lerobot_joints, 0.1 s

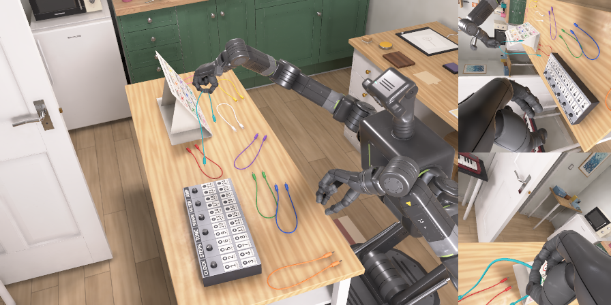R joints 127 50 -76 74 54 -103 50, 590 -446 366, 13 -11 -99, 73 -66 17, 0, tips 18 41 106, 20 49 106, 7 45 63, -10 43 56, -22 42 51. L joints 120 62 -57 103 117 -82 -54, 452 231 376, 64 -5 -77, 8 100 0, 24, tips 15 -27 124, 24 -66 125, 6 -66 126, -10 -40 66, -22 -39 60. Torso joints 176. Base. Camera 887 928 1213, -20 -75 -63, -95 31 -6
{"right_j1.pos": 126.7, "right_j2.pos": 50.2, "right_j3.pos": -76.4, "right_j4.pos": 73.6, "right_j5.pos": 53.8, "right_j6.pos": -102.8, "right_j7.pos": 50.5, "right_grip.pos": 0, "right_thumb_x.pos": 17.9, "right_thumb_y.pos": 40.7, "right_thumb_z.pos": 105.5, "right_index_x.pos": 19.7, "right_index_y.pos": 49.3, "right_index_z.pos": 106.5, "right_middle_x.pos": 6.6, "right_middle_y.pos": 44.7, "right_middle_z.pos": 62.8, "right_ring_x.pos": -10.4, "right_ring_y.pos": 42.5, "right_ring_z.pos": 56.0, "right_little_x.pos": -21.7, "right_little_y.pos": 41.7, "right_little_z.pos": 50.9, "left_j1.pos": 119.8, "left_j2.pos": 62.5, "left_j3.pos": -57.4, "left_j4.pos": 103.3, "left_j5.pos": 116.7, "left_j6.pos": -82.4, "left_j7.pos": -53.9, "left_grip.pos": 25, "left_thumb_x.pos": 14.9, "left_thumb_y.pos": -27.3, "left_thumb_z.pos": 124.0, "left_index_x.pos": 23.8, "left_index_y.pos": -66.1, "left_index_z.pos": 125.4, "left_middle_x.pos": 5.8, "left_middle_y.pos": -66.5, "left_middle_z.pos": 125.7, "left_ring_x.pos": -9.8, "left_ring_y.pos": -40.4, "left_ring_z.pos": 66.1, "left_little_x.pos": -21.5, "left_little_y.pos": -39.5, "left_little_z.pos": 59.9, "t1.pos": 176.0, "forward.pos": 0.0, "left.pos": 0.0, "turn_left.pos": 0.0}

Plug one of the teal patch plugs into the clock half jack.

{"right_j1.pos": 126.7, "right_j2.pos": 50.2, "right_j3.pos": -76.4, "right_j4.pos": 73.6, "right_j5.pos": 53.8, "right_j6.pos": -102.8, "right_j7.pos": 50.5, "right_grip.pos": 0, "right_thumb_x.pos": 20.9, "right_thumb_y.pos": 60.6, "right_thumb_z.pos": 91.5, "right_index_x.pos": 23.7, "right_index_y.pos": 31.5, "right_index_z.pos": 93.2, "right_middle_x.pos": 6.5, "right_middle_y.pos": 44.5, "right_middle_z.pos": 63.4, "right_ring_x.pos": -10.6, "right_ring_y.pos": 42.8, "right_ring_z.pos": 55.8, "right_little_x.pos": -20.9, "right_little_y.pos": 40.9, "right_little_z.pos": 51.4, "left_j1.pos": 119.8, "left_j2.pos": 62.5, "left_j3.pos": -57.4, "left_j4.pos": 103.3, "left_j5.pos": 116.7, "left_j6.pos": -82.4, "left_j7.pos": -53.9, "left_grip.pos": 26, "left_thumb_x.pos": 14.5, "left_thumb_y.pos": -26.7, "left_thumb_z.pos": 124.6, "left_index_x.pos": 23.5, "left_index_y.pos": -66.4, "left_index_z.pos": 125.8, "left_middle_x.pos": 5.8, "left_middle_y.pos": -66.7, "left_middle_z.pos": 125.8, "left_ring_x.pos": -10.2, "left_ring_y.pos": -40.4, "left_ring_z.pos": 66.4, "left_little_x.pos": -21.3, "left_little_y.pos": -39.5, "left_little_z.pos": 60.0, "t1.pos": 176.1, "forward.pos": 0.0, "left.pos": 0.0, "turn_left.pos": 0.0}
